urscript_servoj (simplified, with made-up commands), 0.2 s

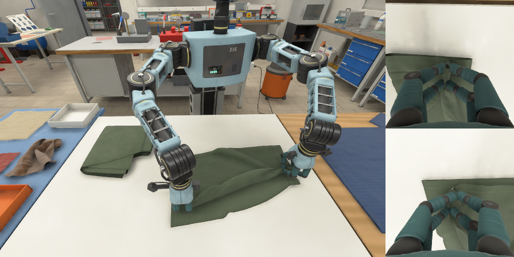R joints 83 35 -96 53 93 -81 -152, 594 -301 35, -5 1 -100, -98 18 5, 0, tips 18 6 127, 19 18 129, -19 8 132, -19 -7 132. L joints 89 11 -111 50 -73 81 26, 566 117 34, -15 3 -99, 97 -18 -15, 1, tips 18 5 127, 19 -12 128, -19 -16 129, -19 -1 127. Torso joints 678. Base. Camera 877 -332 571, -76 18 -62, 24 97 -1
right: servoj([1.4533, 0.6113, -1.6759, 0.9270, 1.6232, -1.4124, -2.6465])
right: rq_move(255)
right: set_thumb([0.018, 0.006, 0.127])
right: set_index([0.019, 0.018, 0.129])
right: set_middle([-0.019, 0.008, 0.132])
right: set_ring([-0.019, -0.007, 0.132])
left: servoj([1.5598, 0.1956, -1.9385, 0.8686, -1.2729, 1.4189, 0.4476])
left: rq_move(253)
left: set_thumb([0.018, 0.005, 0.127])
left: set_index([0.019, -0.012, 0.128])
left: set_middle([-0.019, -0.016, 0.129])
left: set_ring([-0.019, -0.001, 0.127])
set_torso([0.678])
set_base([0.000, 0.000, 0.0000])

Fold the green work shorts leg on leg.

right: servoj([1.4440, 0.5680, -1.6686, 0.8243, 1.6364, -1.4295, -2.7145])
right: set_thumb([0.018, 0.028, 0.108])
right: set_index([0.019, -0.020, 0.104])
right: set_middle([-0.019, -0.038, 0.090])
right: set_ring([-0.019, 0.039, 0.090])
left: servoj([1.5470, 0.1666, -1.9365, 0.8130, -1.2684, 1.4328, 0.4239])
left: rq_move(255)
left: set_thumb([0.018, -0.018, 0.112])
left: set_index([0.019, 0.024, 0.101])
left: set_middle([-0.019, 0.023, 0.101])
left: set_ring([-0.019, -0.034, 0.096])
set_base([0.000, 0.000, 0.0001])
